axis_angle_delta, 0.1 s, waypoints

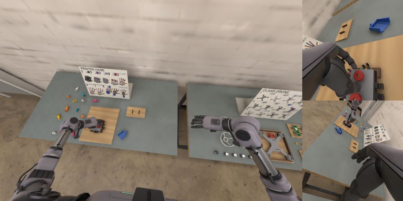R 340 -300 299, 0 1 -100, 18 98 1, 96, tips 15 -12 123, 26 105 124, 5 106 125, -16 106 122, -40 102 103. L 305 479 60, -1 1 -100, -55 83 2, 19, tips 15 -23 124, 22 -69 125, 5 -44 70, -12 -41 62, -27 -38 56. Base. Camera 218 7 944, 39 4 -92, 11 -99 0

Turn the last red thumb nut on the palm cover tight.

right position: 0.0 0.1 0.0; rotation: -0.57 0.15 -0.81 0.5; thumb: 0.0 0.0 0.0; index: 0.0 0.0 0.0; middle: 0.0 0.0 0.0; ring: 0.0 0.0 0.0; little: 0.0 0.0 0.0
left position: -0.3 0.2 0.0; rotation: 0.00 -0.03 1.00 49.6; gripper: 1.9; thumb: 0.0 0.0 0.0; index: 0.0 0.1 0.0; middle: 0.0 0.1 0.4; ring: 0.0 0.1 0.3; little: 0.0 0.1 0.3
base: 0.0 0.0 0.0
